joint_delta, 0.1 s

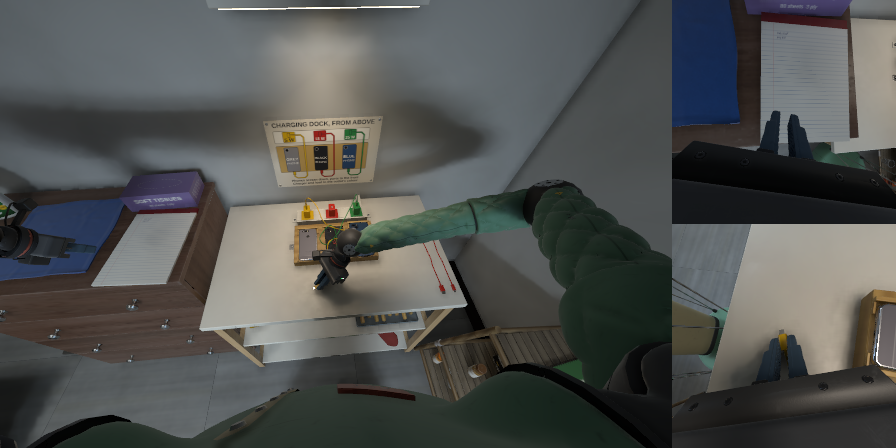R joints 65 38 -108 111 -98 40 -44, 520 12 824, -21 52 -83, 93 37 0, 11. L joints 39 101 -64 120 -100 36 11, 568 620 1067, 46 -13 -88, -26 -96 1, 13. Torso joints 856. Base. Head -6 50. Camera 137 -3 1611, 63 -7 -77, -10 -99 0

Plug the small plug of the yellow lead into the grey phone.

R491503504493513488482499 B500500500
